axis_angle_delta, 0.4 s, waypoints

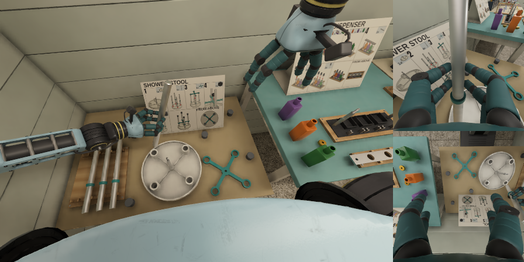R 367 -243 513, 0 0 -100, 0 100 0, 112, tips 19 -66 131, 19 66 131, -19 66 131, -19 -66 131. L 468 86 266, 44 -81 -40, -88 -47 0, 19, tips 19 17 130, 19 -18 131, -19 -18 131, -19 17 131. Base. Camera 119 -10 751, 49 -8 -87, -15 -99 0

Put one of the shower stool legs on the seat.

right position: 0.0 0.0 0.0
left position: -3.4 -6.8 -0.5; rotation: -0.63 -0.19 -0.75 30.1; gripper: 0.4; thumb: 0.0 -1.5 -0.6; index: 0.0 2.4 -1.1; middle: 0.0 2.5 -1.2; ring: 0.0 -2.3 -1.1
base: 0.0 0.0 0.0
